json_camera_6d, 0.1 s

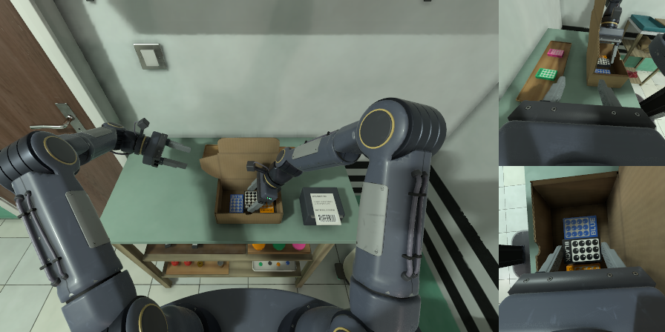R 8 113 788, -50 56 67, 0 -77 64, 74. L -218 -29 768, 91 28 32, -1 77 -64, 64. Base. Head 0 50. Camera 725, 0 -64 -77
{"right": {"position": [0.008, 0.113, 0.788], "rotation": [-0.868, -0.318, -0.382, 0.000, -0.768, 0.641], "gripper": 0.074}, "left": {"position": [-0.218, -0.029, 0.768], "rotation": [0.422, -0.582, -0.696, -0.006, 0.765, -0.644], "gripper": 0.064}, "base": [0.000, 0.000, 0.000], "head": [0.001, 0.873]}

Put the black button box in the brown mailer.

{"right": {"position": [0.009, 0.128, 0.805], "rotation": [-0.864, -0.323, -0.386, 0.001, -0.767, 0.641], "gripper": 0.084}, "left": {"position": [-0.215, -0.049, 0.776], "rotation": [0.347, -0.599, -0.722, 0.000, 0.770, -0.638], "gripper": 0.064}, "base": [0.000, 0.000, 0.000], "head": [0.002, 0.872]}
